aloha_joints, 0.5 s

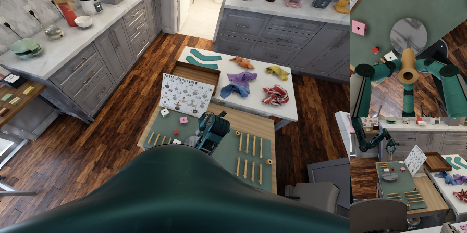R joints 38 5 132 22 -100 155, 368 -169 338, 2 -1 -100, -100 3 -2, 27, tips 0 -22 152, 18 11 152, -19 11 153. Torso joints 836. Base. Head -2 60. Camera 97 -3 984, 50 -2 -86, -4 -100 0
[0.655, 0.082, 2.297, 0.393, -1.748, 2.705, 0.18, 0.000, -0.022, 0.152, 0.018, 0.011, 0.152, -0.019, 0.011, 0.153, 0.836, 0.000, 0.000, 0.000, -0.037, 1.044]

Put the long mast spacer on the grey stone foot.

[0.664, 0.000, 2.195, 0.401, -1.576, 2.633, 0.08, 0.000, -0.017, 0.150, 0.013, 0.007, 0.150, -0.013, 0.006, 0.149, 0.836, 0.000, 0.000, 0.000, -0.037, 1.044]
